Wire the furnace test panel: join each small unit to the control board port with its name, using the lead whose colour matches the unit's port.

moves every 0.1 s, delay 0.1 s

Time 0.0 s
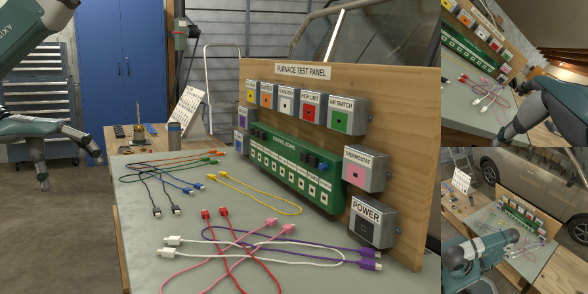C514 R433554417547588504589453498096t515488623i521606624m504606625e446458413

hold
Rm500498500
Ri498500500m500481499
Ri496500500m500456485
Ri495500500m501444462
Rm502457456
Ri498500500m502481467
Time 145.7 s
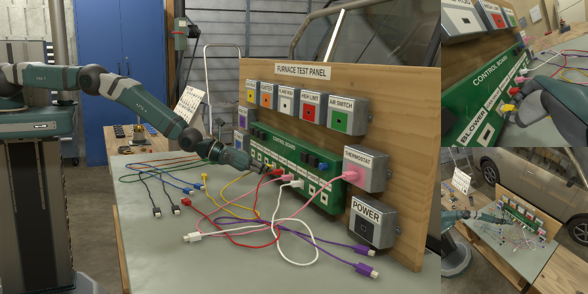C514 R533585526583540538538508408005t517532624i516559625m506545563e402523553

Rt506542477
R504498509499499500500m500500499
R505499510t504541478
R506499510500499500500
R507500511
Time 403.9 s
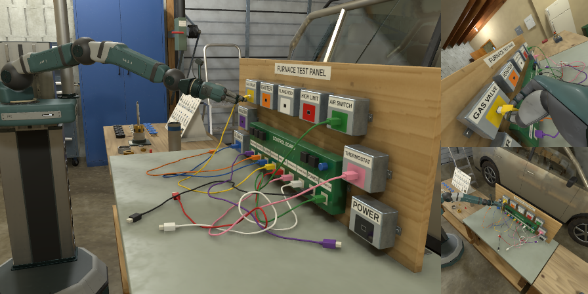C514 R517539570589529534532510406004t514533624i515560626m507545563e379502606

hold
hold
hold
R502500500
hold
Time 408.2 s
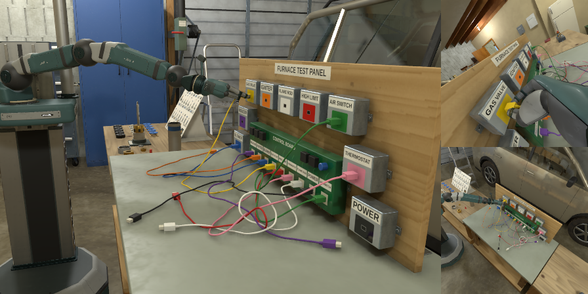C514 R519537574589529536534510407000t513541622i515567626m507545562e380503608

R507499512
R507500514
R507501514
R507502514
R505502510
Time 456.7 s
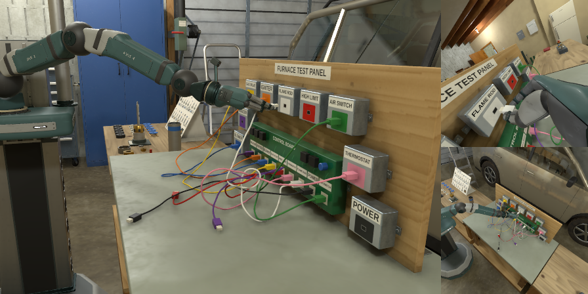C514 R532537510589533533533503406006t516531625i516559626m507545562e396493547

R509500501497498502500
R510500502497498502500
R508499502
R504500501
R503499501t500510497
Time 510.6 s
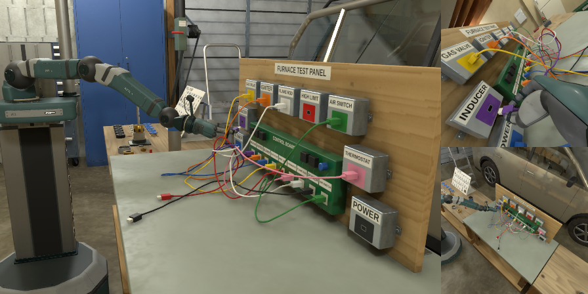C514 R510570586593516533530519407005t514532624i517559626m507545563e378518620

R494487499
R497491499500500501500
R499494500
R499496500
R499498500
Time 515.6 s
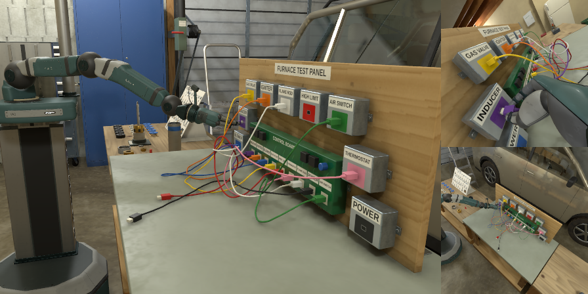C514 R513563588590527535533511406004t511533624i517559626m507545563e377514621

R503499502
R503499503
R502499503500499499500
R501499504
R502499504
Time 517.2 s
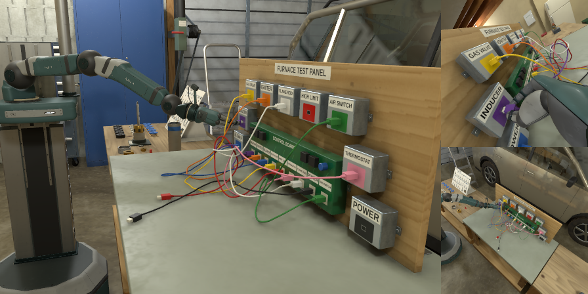C514 R512562589590527536534511407002t511537623i515562626m507545563e377513621

R506498511499498500500
R506499511
R506499511
R507500512
R508500512
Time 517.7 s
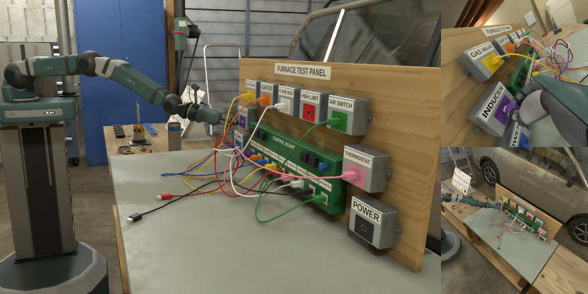C514 R513562590589527536534511407001t511539622i515565627m507546563e378514621

R508500512
R509499512
R510500514500498499500
R510501515
hold
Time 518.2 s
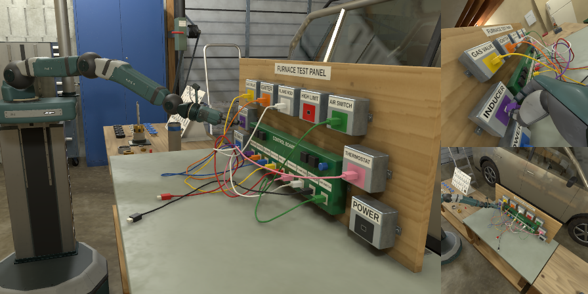C514 R514562590589527536535511407000t510542621i515567627m507546563e378515622

R510502513
R511502511
R512500511
R512499511
R511499512
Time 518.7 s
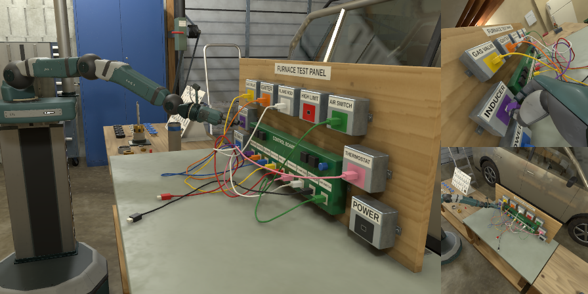C514 R514561590589527536535511407000t509542621i515567627m507546563e378516622

R511500515
R511501515
R511503514
R508502511
R505501507500499500500
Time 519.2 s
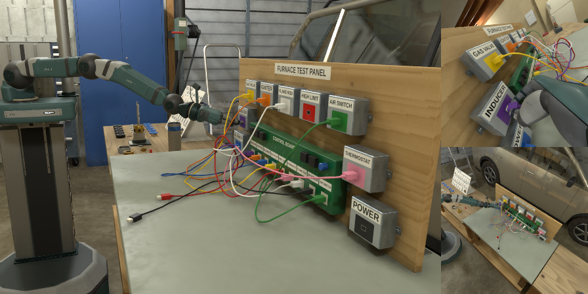C514 R514562590589527536535511407000t509543621i515568627m507546563e378516622

R503500504
R501500503500500500500
R501500503
R502500503
R502499503
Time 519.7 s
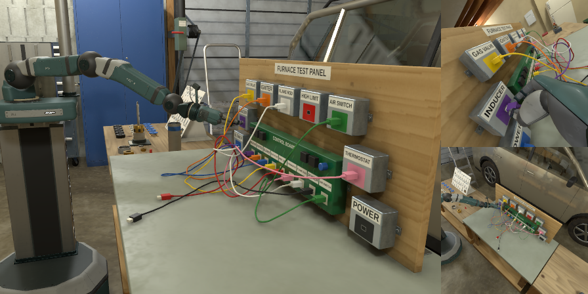C514 R514562590589527536534511407000t510542621i515567627m507546563e378514622

hold
R502500502t510533481i510451473
Rt508523489i507459481m500499501
R502500502t506502499i502481494m500497505
Rt505486503i500499499m499498509
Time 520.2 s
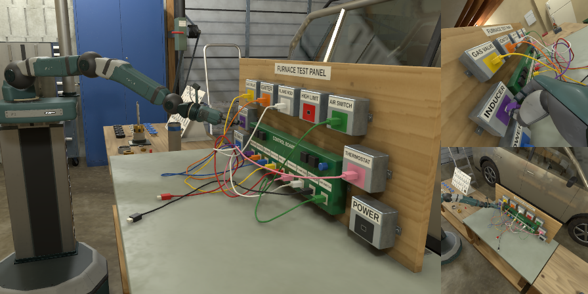C514 R514562590589527536534511407000t510541622i515566627m507545564e378514621

R502500505t506485503i500503499m499499506
Rt505485502i500504499m499500505
Rt501493501m500501505
Rt500499500i500500499m500501505
R500501501499500500500m500501506
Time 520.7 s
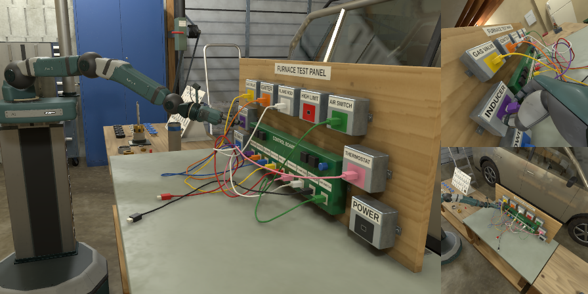C514 R514561590589527536535511407017t516524625i515570626m506543572e378514622

R498501499495499501500i500498499m500501505
R497501497491498502500
R496501496489498503500i500497500
R496501496490498503500
R497501497494499502500
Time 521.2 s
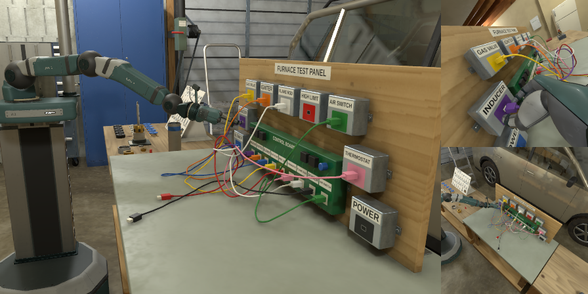C514 R512562589587535535537500407016t516525625i515569625m506544577e377512621

R499500499
R500500500499500500500m499500500
Rt499505500i500496500m500500498
R500500500500500500500m500500497
Rt500505500i500496500
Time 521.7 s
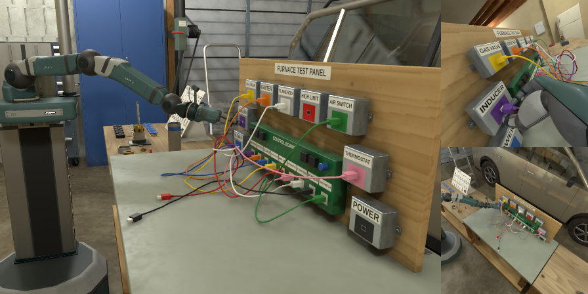C514 R512562589586537534538497408014t515526625i515567625m506544577e377512621

Rt500505500i500501500
Rt500505500
Rt500505500
Rt500505500
Rt500505500
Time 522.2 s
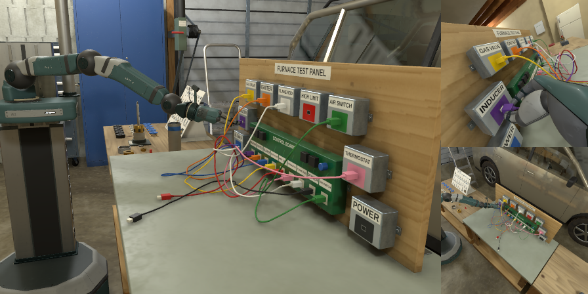C514 R512562588586537534538497407006t515534625i515566625m506544575e377512621

Rt500504498i500496499m500500499
Rt501511496i501488497m500500497
Rt502518493i503482495
Rt502518493i503482494m500500497
Rm500500497
R500499502m500500497
R501499504m500500497
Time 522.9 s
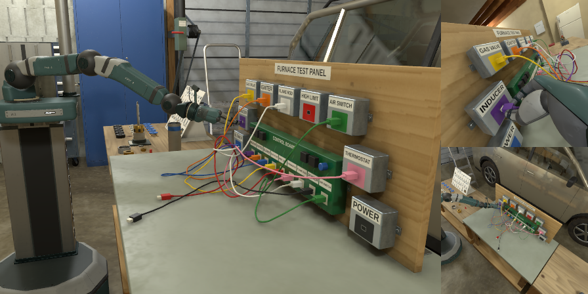C514 R512562589586537534538497408002t515537624i516564625m506544570e377512621

R501499505500499500500m500500497
R501500506
R502500506m500500497
hold
R502500505m500500497
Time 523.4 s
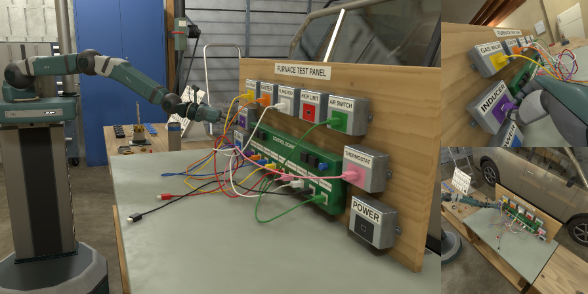C514 R512562589586537535538497408002t515538624i515565625m506544566e377512621

R502500506
hold
Rm500501498
Rt503521492i504477493m500501499
Rt504533483i506465484
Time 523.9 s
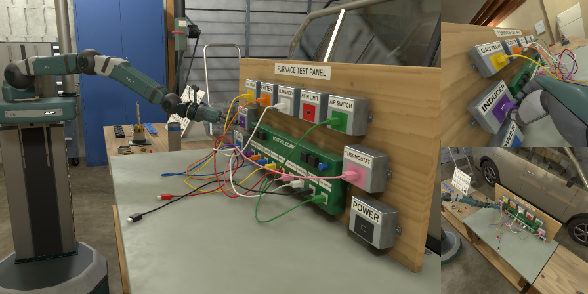C514 R512562589586537535538497408002t515538624i515565625m506545563e377512621

R503500507t506540477i508459478
R503500507t506539476i508458477
hold
R504501508500499500500
R505501509
R506501510
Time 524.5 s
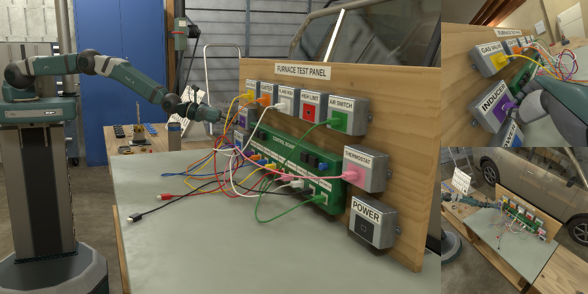C514 R512562590586537535538497408000t515541623i515566625m506545563e377512621

R507502511
R507502512500498500500
R507503513
R508503511
R509503509
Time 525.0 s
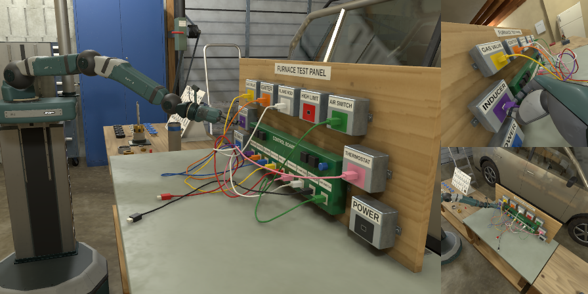C514 R512563590586537535539497408000t515542623i515567625m506545563e377513621

R509500509
R509499510
R508499512
R507500514
R508502515
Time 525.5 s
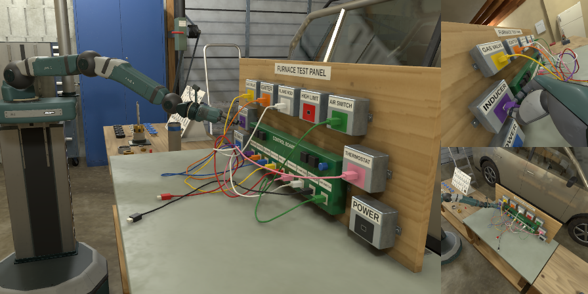C514 R513562590586537535539497408000t514543622i514569625m506545563e377513622

R508504514
R509504510
R510503507
R510501507
R510500509
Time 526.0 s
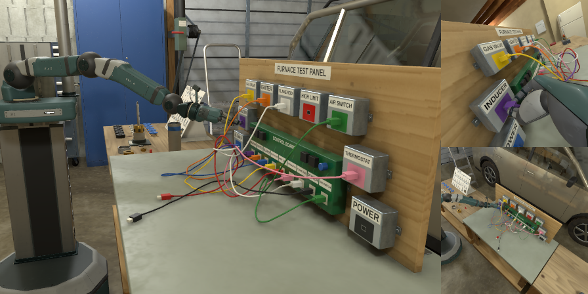C514 R513562591586537535539497408000t514543622i515568625m506545563e378515622

R510499512
R509500514
R507500511
R504501506499499500500
R503501503
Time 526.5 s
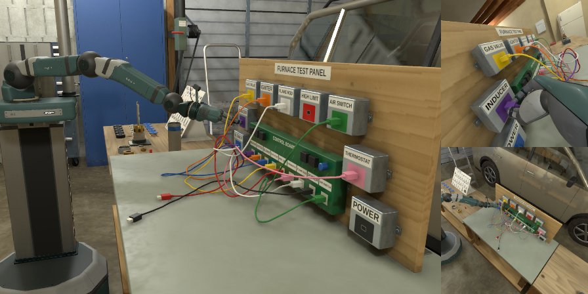C514 R513562591586537535539497408000t514543622i515569625m506545563e378514622

R501501500500500500500
hold
R502501500
hold
R501501500500500500500
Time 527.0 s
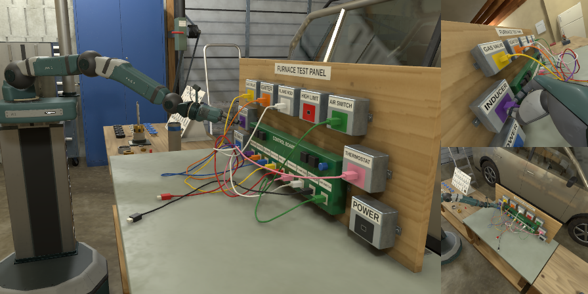C514 R513562590586537535539497408000t515542622i515567625m506545563e378514621

hold
hold
Rt506536479
Rt504526486i507465485m500500502
R499501499t501505497i502484496m500499503
R496501499t500489501i500498500m500499509
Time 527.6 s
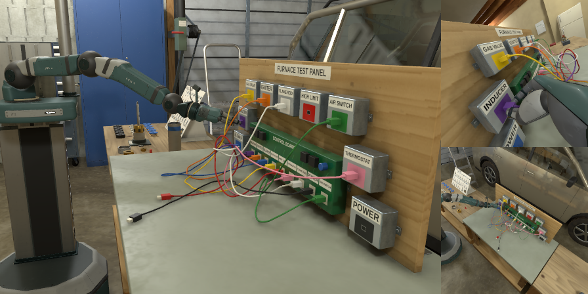C514 R513562590586537535539497408001t515539623i515566625m506545564e377513621

R492500497500501500500t500488501i500501500
R488500494t499488501m500500506
R490499494500501500500t500493501m500499503
R493500496t500498500m500500502
Rt500501500m500500502
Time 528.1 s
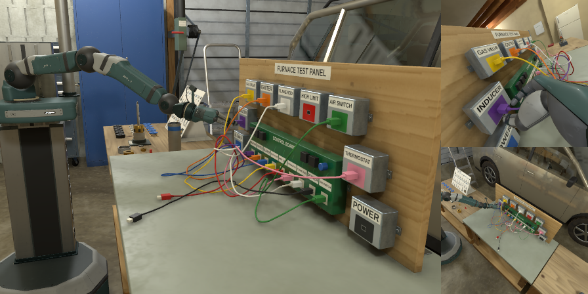C514 R509562588587537533537497407014t515526624i515567625m507544572e376509620

hold
hold
R500500500t500505500i500496500
hold
Ri500496500
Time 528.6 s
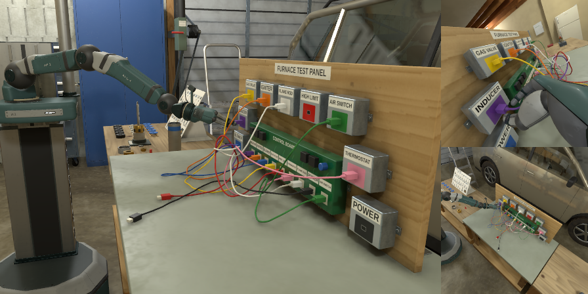C514 R509563587587537533537497407009t515530624i515564625m507543574e376508620

Rt500504500i500496500
Rt500503499i500497499
Rt501514495i502485495m500500498
Rt501505499i501494499m499500500
Rt502516494i503485494m500500498
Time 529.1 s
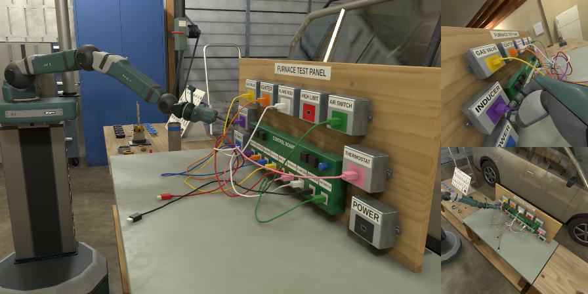C514 R509563587587537533537497407000t516539622i516555623m506543573e376508620

Rt503525489i505476488m500500497
Rt503527487i505474486
R501500500t502524489i504477488m500500497
R502500501t502519492i503482492m500500497
R504500502t501513495i502488495m500500497
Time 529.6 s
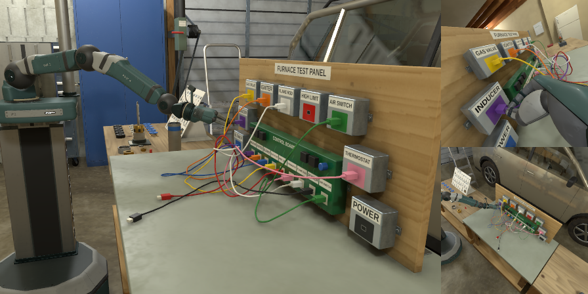C514 R509563587587537533537497407000t516541622i517553623m506544569e376508620

R505500503t500506498i500495498m500500497
R505500505t499499501i499502501m500500497
R505501505t499496502i499505502m500500497
R506501506500499500500m500500501
R506502507m500500504
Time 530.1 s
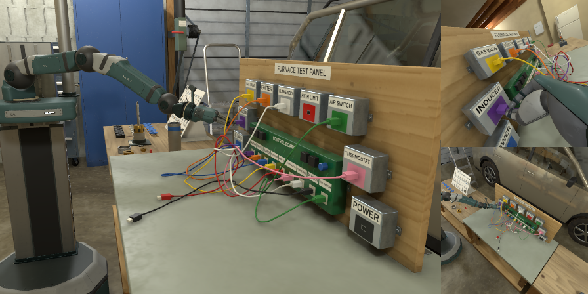C514 R510562588587537534537497407000t515537624i516555624m507544565e376509620

R506502508m500500505
R507503509500499500500t500498500i499504501m500500507
R508503509i499505501
R510503508i499505502
R511503509i499505502
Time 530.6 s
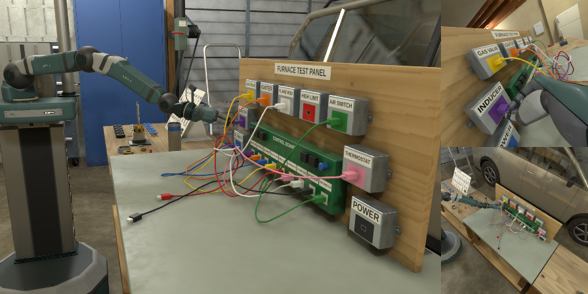C514 R510562588587537534537497407000t515535624i516556624m507544574e377510620

R511503512500498500500i499507502
R512504514i499508503
R514504513i499508503
R515505513i499508503
R515505516
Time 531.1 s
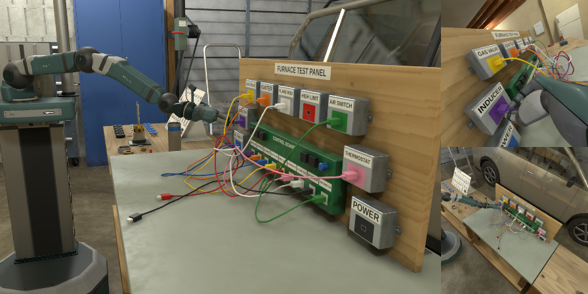C514 R510562588587536534538497407000t515535624i516556624m507544574e377510621

R515505518i498510503
R516505517i498510503
R515505513i499510502
R511505509
R508504506499499501500i498511502
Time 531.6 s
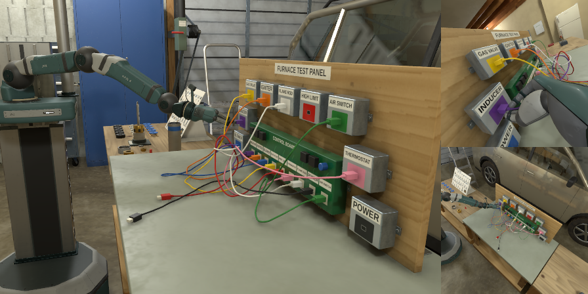C514 R509562588587536534538497407001t515535624i516558625m507544574e377509621

R505504503i498511503
R504503502500500500500
R504504502
R503503500i500502500
Ri501496499
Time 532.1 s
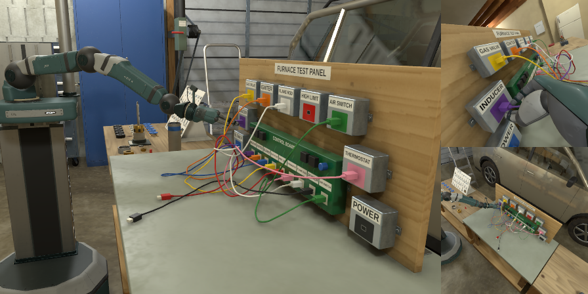C514 R511563589586537534538497407006t515535624i514568627m507544574e377510621

R499498498i501493498
Ri501494499
R500500500
hold
R500499502t500494500i499504499
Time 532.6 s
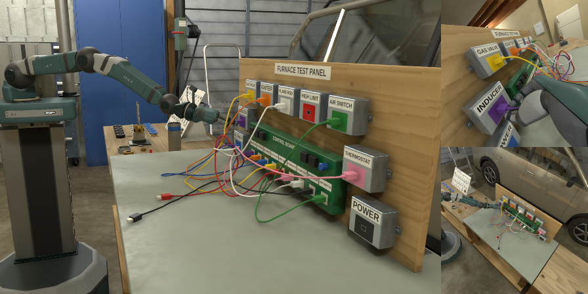C514 R510563588587537534537497407003t515535624i516561626m507544574e377510620

R501500502t500491500i499509499
R500500501i499510499
R497498500i500506500
R494494499i500501500
R488489498500501500500i500498500
